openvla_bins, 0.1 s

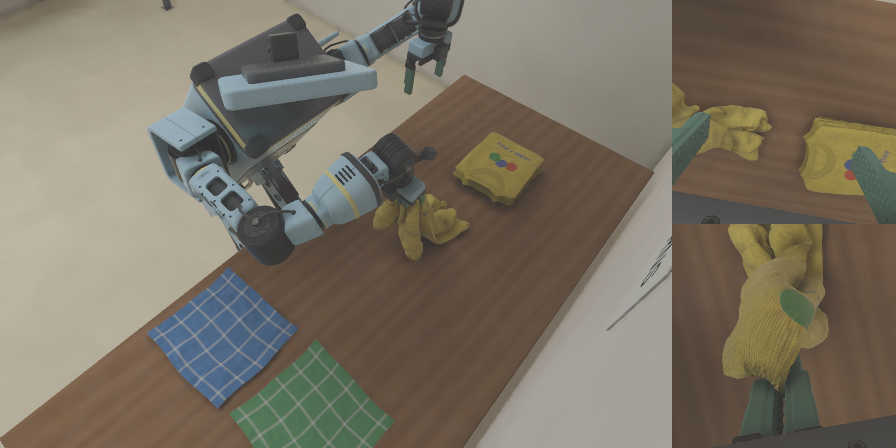R 165 -56 1193, 22 41 89, 69 58 -43, 4. L 228 -374 1272, -1 64 77, 73 -52 44, 110. Base. Camera 1903, 4 -61 -79

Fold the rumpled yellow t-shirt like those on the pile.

119 141 131 123 123 129 0 128 128 128 128 128 128 255 128 128 128
